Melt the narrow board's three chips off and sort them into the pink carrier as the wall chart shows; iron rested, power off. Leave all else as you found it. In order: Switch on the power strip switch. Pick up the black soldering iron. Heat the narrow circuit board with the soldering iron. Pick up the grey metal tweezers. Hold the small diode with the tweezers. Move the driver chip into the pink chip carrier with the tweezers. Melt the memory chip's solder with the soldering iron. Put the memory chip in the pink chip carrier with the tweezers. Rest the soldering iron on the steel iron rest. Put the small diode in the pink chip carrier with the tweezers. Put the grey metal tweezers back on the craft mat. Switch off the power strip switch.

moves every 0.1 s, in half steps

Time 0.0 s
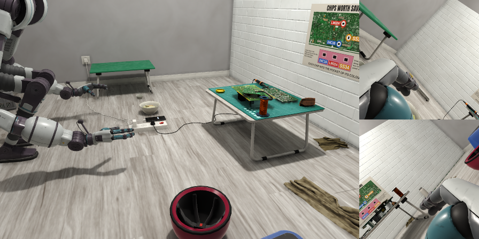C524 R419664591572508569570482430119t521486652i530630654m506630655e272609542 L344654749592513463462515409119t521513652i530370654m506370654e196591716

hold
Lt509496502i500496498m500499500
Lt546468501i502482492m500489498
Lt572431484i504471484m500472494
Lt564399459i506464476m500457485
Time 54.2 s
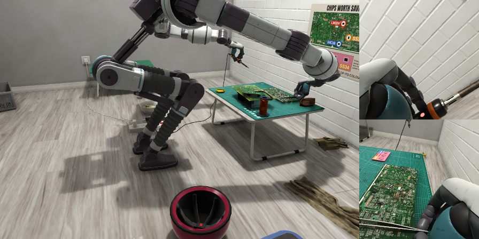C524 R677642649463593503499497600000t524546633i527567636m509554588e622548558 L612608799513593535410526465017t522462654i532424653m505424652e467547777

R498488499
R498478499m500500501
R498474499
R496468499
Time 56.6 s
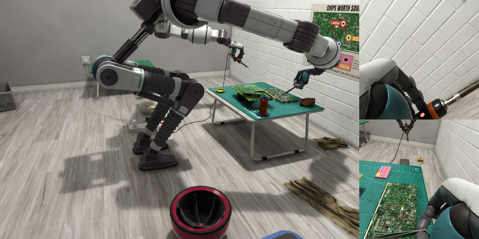C524 R673624648463593504505497600000t524548633i528565635m509554584e624537543 L612608799513593534410526465017t522462654i532424653m505424652e467547777

R495498482502538501500e489482429
R495498482502540501500m500501497
R495498482500540500500
R493498481501538498500
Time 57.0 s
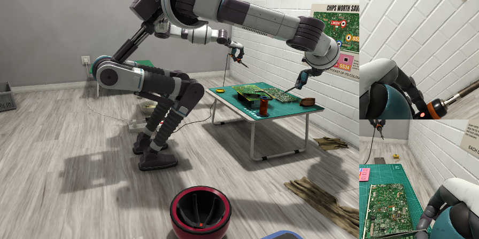C524 R672624645465593514532498595000t524548633i528565635m509555580e622533529 L612608799513593534410526465017t522462654i532424653m505424652e467547777

R495498482503538499500
R493498481502540501500e495458456
R495498482500540500500
R495498484500538500500
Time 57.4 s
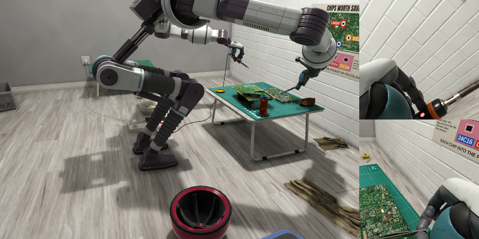C524 R672624642471593524557497582000t524548633i528565635m509555580e620524520 L612608799513593535410526465017t522462654i532424653m505424652e467547777

R496500486500528500500
R496500492500518500500
R497500495498514499500
R497498495498512499500
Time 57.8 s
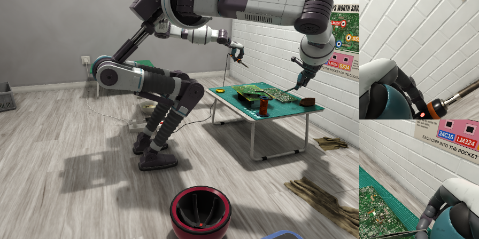C524 R671624640475593528570497571000t524548633i528565635m509555580e622514520 L612608799513593535410526465017t522462654i532424653m505424652e467547777

R502498494499514497500e516438528
R498500493500512500500e513448525
R492500498501514503500
R494500494499518502500
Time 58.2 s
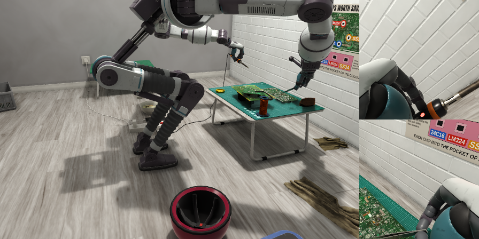C524 R670623639478593531576497565000t524548633i528565635m509555580e624507522 L612608799513593534410526465017t522462654i532424653m505424652e467547777

R500500487498520499500
R502496488501522498500
R497498489501528498500
R495500484500536500500
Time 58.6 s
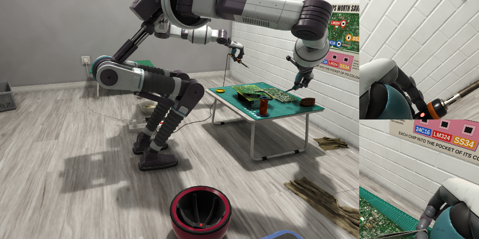C524 R670623637483593533586497551000t524548633i528565635m509555580e617522511 L612608799513593534410526465017t522462654i532424653m505424652e467547777

R495498484500540500500
R495498484501538498500
R496498486501534498500
R497500491501528498500
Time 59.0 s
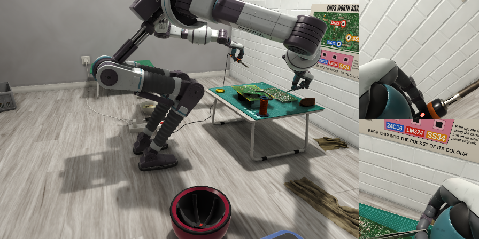C524 R670622633493593537596497526000t524548633i528565635m509555580e610533505 L612608799513593534410526465017t522462654i532424653m505424652e467547777

R495500496500516500500
hold
R500500500t502508496m500501499
hold
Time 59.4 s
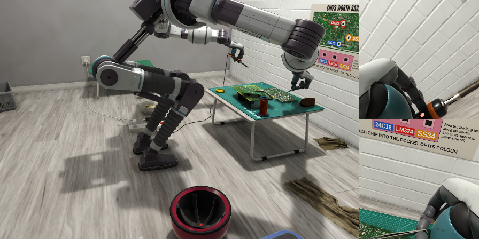C524 R670622633496593537598497519000t524548633i528565635m509555579e609535504 L612608799513593535410526465017t522462654i532424653m505424652e467547777

hold
hold
R500484500 L501486498
R499470496 L503474490
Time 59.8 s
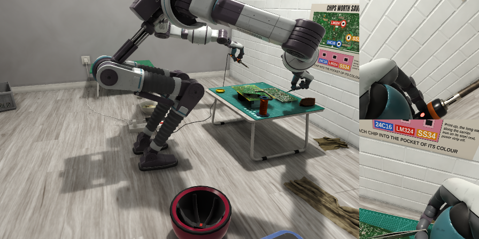C524 R670622633496593537598497520000t524548633i528565635m509556579e609535504 L612608799513593534410526465017t522462654i532424653m505424652e467547777

R502462473 L515474465502502501500
R505468445 L529486434503502503500
R507476416500500500500e465462437 L540496412503504503500
R506482399e457460430 L543496402503504503500
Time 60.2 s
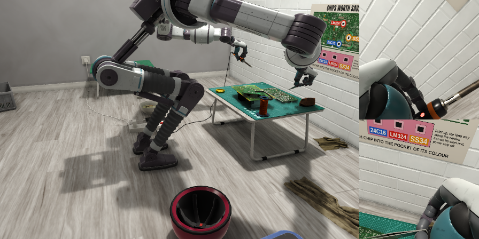C524 R670615623496593537598496520000t524548633i528565635m509556579e605529496 L617604787513593536409525467017t522462654i532424653m505424652e472552775

R509482392e451460428 L544494401503504503500
R508484394e450462432 L545496397503504503500
R508484394e449462436 L546496399505504504500e565546472
R506484393e448462440 L544498399505504506500e570544470
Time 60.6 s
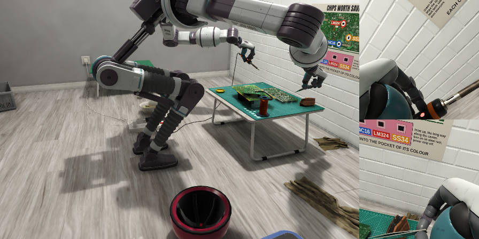C524 R672612601496593537598496520000t524548633i528565635m509556579e594521481 L626603766512592538408524470017t522462654i532424653m505424652e484562770

R509482392e446462445 L546494401e572542466
R509486392e447466450 L544496399503504503500e573544460
R510484394e445468454 L544496399505504504500e574540458
R508484394e447470456 L544498399505504504500e575538456
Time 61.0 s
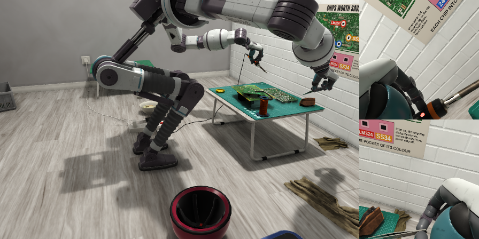C524 R674608578496593537598496520000t524548633i528565635m509556579e583514470 L635602746511591540406522474017t522462654i532424653m505424652e498571762

R506486399e449472461 L546496401503504503500e575534454
R507486410 L544498401503504505500e576532451
R507490431 L544496401503504503500e577526449
R504494455 L544496399503504503500e578524445
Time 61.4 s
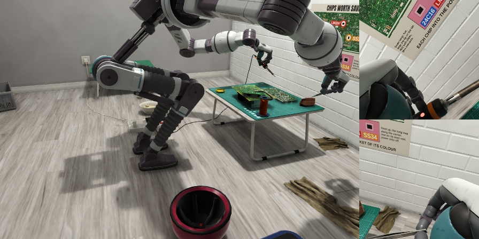C524 R675605560496593537598496520000t524548633i528565635m509556579e574509464 L645601725510590542405521477017t522462654i532424653m505424652e514578752

R501498477 L544496399503504503500e577520442
R500498492 L546496399503504503500e575516440
L546496401503504503500e574514437
L544496399503506503500e573510435
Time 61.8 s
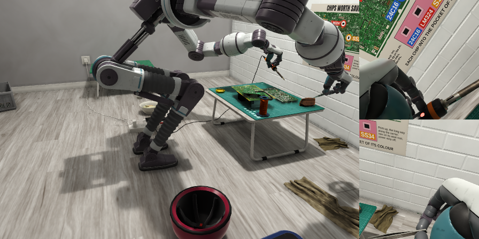C524 R675605557496593537598497520000t524548633i528565635m509556579e572509463 L654601704509590544404519480017t522462654i532424653m505424652e530581739

L544496399505506504500e571506434
L544494401e572502432
L544494401503504503500e568500429
L544496401503504503500e567498427
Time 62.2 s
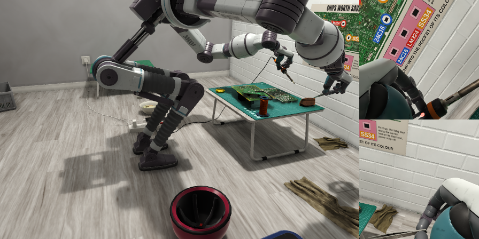C524 R675605557496593537598497520000t524548633i528565635m509556579e572509463 L663600684508588546403517483017t522462654i532424653m505424652e545582725

L544494399503504503500e565494426
L542496398503504503500e561492425
L544494401504506501500e558486422
L543496402504506501500e554484423
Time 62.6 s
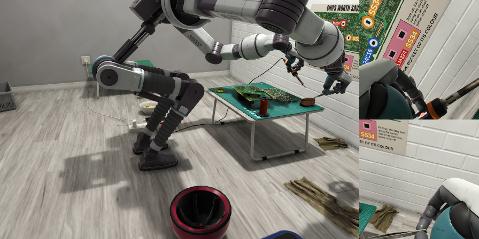C524 R675605557496593537598497520000t524548633i528565635m509556579e572509463 L672599663507587548402515486017t522462654i532424653m505424652e558580709

L537498415504504501500e547486431
L528504431501504503500e534490444
L516514461e515498467
L507518485e502502488
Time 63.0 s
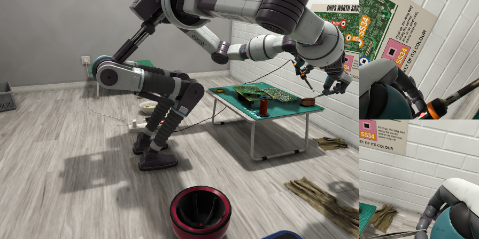C524 R675605557496593537598497520000t524548633i528565635m509556579e572509463 L678600649506587550402514489017t522462654i532424653m505424652e566578697

L500516500
hold
L500500500
hold
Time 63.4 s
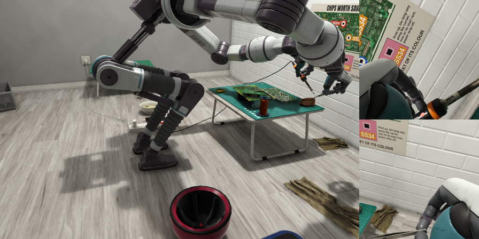C524 R675605557496593537598497520000t524548633i528565635m509556579e572509463 L678602648507587549402514489017t522462654i532424653m505424652e565579697

hold
hold
hold
hold
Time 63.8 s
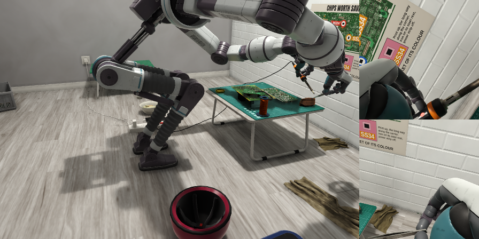C524 R675605557496593537598497520000t524548633i528565635m509556579e572509463 L678602648507587549402514489017t522462654i532424653m505424652e565579697

hold
hold
hold
hold
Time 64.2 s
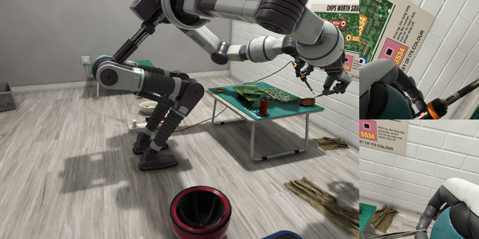C524 R675605557496593537598497520000t524548633i528565635m509556579e572509463 L678602648507587549402514489017t522462654i532424653m505424652e565579697

hold
hold
hold
hold
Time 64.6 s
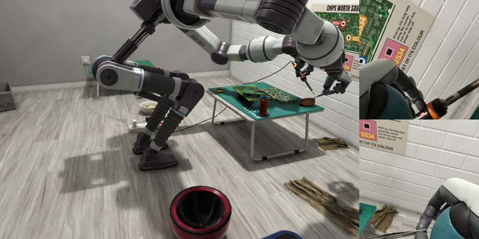C524 R675605557496593537598497520000t524548633i528565635m509556579e572509463 L678602648507587549402514489017t522462654i532424653m505424652e565579697

hold
hold
hold
hold
